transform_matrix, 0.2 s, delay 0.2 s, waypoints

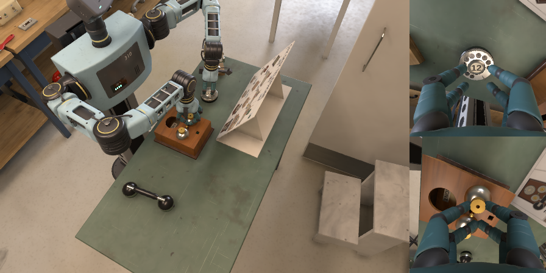R 360 72 976, 0 -1 -100, 83 55 0, 19, tips 18 -17 130, 19 18 130, -19 6 126, -19 -6 126. L 292 277 930, -10 -8 -99, 58 -81 1, 34, tips 18 25 131, 19 -25 131, -19 -25 131, -19 25 131. Base. Camera 877 -399 1953, -36 38 -85, 78 62 -5
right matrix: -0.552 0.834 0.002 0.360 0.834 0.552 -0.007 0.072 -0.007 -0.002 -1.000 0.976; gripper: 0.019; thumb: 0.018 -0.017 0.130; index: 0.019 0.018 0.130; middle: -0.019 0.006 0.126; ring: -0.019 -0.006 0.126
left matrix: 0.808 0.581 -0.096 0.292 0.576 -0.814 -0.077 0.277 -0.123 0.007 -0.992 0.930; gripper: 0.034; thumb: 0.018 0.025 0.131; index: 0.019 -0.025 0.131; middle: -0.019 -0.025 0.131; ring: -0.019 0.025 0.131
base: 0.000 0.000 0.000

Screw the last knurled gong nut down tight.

right matrix: 0.114 0.993 -0.004 0.348 0.993 -0.114 -0.007 0.070 -0.008 -0.003 -1.000 0.976; gripper: 0.004; thumb: 0.019 -0.003 0.125; index: 0.019 -0.003 0.121; middle: -0.019 -0.004 0.121; ring: -0.019 0.003 0.121
left matrix: 0.808 0.581 -0.096 0.292 0.576 -0.814 -0.077 0.278 -0.122 0.007 -0.992 0.930; thumb: 0.019 0.024 0.131; middle: -0.019 -0.024 0.131
